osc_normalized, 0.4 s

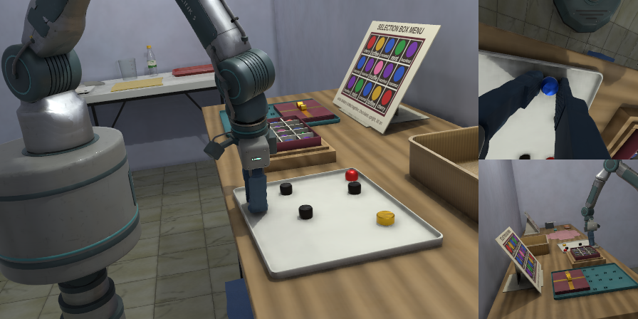R 333 -384 19, 8 21 -97, 32 92 22, 24. Base. Camera -7 -1086 376, 39 86 -33, 89 -44 -11

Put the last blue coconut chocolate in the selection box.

[0.018, 0.025, 0.234, 0.000, 0.004, -0.042, 0.54, 0.000, 0.000, 0.000]
